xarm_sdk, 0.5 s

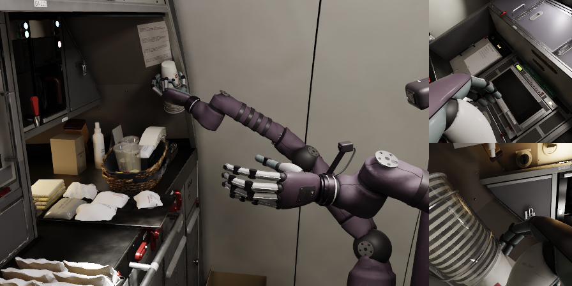R 780 -491 374, 32 -66 68, 94 31 -14, 64, tips 16 4 140, 23 84 141, 6 83 140, -9 32 69, -22 31 61. L 428 248 305, 91 -39 14, -38 -92 -10, 114, tips 15 24 137, 21 -109 141, 4 -109 141, -13 -110 136, -28 -111 118. Camera 360 1077 600, 15 -95 -29, -99 -16 0
right.set_servo_cartesian([780.2, -491.0, 374.1, -11.9, 46.2, -80.2])
right.set_gripper_position(479)
right.move_thumb(15.5, 4.2, 140.3)
right.move_index(23.4, 83.7, 140.6)
right.move_middle(6.2, 83.4, 140.3)
right.move_ring(-8.9, 32.4, 68.7)
right.move_little(-22.0, 31.5, 61.2)
left.set_servo_cartesian([428.4, 247.8, 305.1, -37.5, -80.1, -165.2])
left.set_gripper_position(850)
left.move_thumb(15.0, 24.4, 137.4)
left.move_index(21.1, -109.3, 140.6)
left.move_middle(4.0, -109.3, 140.5)
left.move_ring(-12.6, -110.0, 135.9)
left.move_little(-28.0, -111.1, 118.1)

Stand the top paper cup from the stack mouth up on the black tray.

right.set_servo_cartesian([783.5, -498.4, 376.7, -12.0, 46.1, -80.1])
right.set_gripper_position(483)
right.move_thumb(15.2, 1.0, 139.2)
right.move_index(23.5, 82.3, 140.6)
right.move_middle(6.2, 81.7, 140.2)
right.move_ring(-8.9, 32.4, 69.2)
right.move_little(-22.0, 31.8, 62.5)
left.set_servo_cartesian([428.4, 247.9, 305.1, -37.3, -80.0, -165.4])
